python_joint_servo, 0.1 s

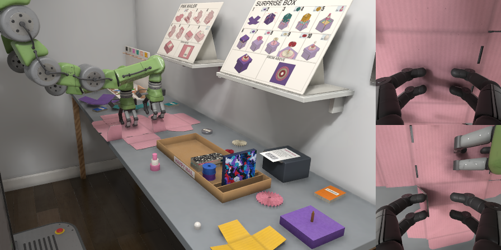R joints -9 20 43 37 148 122 58, 601 -74 66, 0 17 -98, 0 98 17, 42, tips 18 -29 131, 18 29 131, -18 29 131, -18 -30 130. L joints -21 8 30 64 45 -127 -24, 512 31 1, 1 -1 -100, 0 100 -1, 42, tips 19 29 131, 18 -29 130, -18 -30 131, -18 29 131. Torso joints 710. Base. Camera -4 -1423 533, 48 81 -33, 86 -51 1
right.servo_j([-0.150, 0.342, 0.759, 0.644, 2.586, 2.124, 1.018])
right.gripper.move(0.042)
right.move_thumb(0.018, -0.029, 0.131)
right.move_index(0.018, 0.029, 0.131)
right.move_middle(-0.018, 0.029, 0.131)
right.move_ring(-0.018, -0.030, 0.130)
left.servo_j([-0.367, 0.148, 0.518, 1.122, 0.791, -2.222, -0.414])
left.gripper.move(0.042)
left.move_thumb(0.019, 0.029, 0.131)
left.move_index(0.018, -0.029, 0.130)
left.move_middle(-0.018, -0.030, 0.131)
left.move_ring(-0.018, 0.029, 0.131)
torso.move(0.710)
base.move(0.000, 0.000, 0.000)

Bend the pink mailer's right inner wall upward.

right.servo_j([-0.064, 0.238, 0.891, 0.671, 2.522, 2.254, 0.869])
right.move_thumb(0.018, -0.029, 0.130)
right.move_ring(-0.018, -0.029, 0.130)
left.servo_j([-0.369, 0.169, 0.466, 1.094, 0.748, -2.158, -0.449])
left.gripper.move(0.068)
left.move_thumb(0.019, 0.036, 0.134)
left.move_index(0.018, -0.048, 0.136)
left.move_middle(-0.018, -0.038, 0.135)
left.move_ring(-0.018, 0.034, 0.135)
torso.move(0.708)
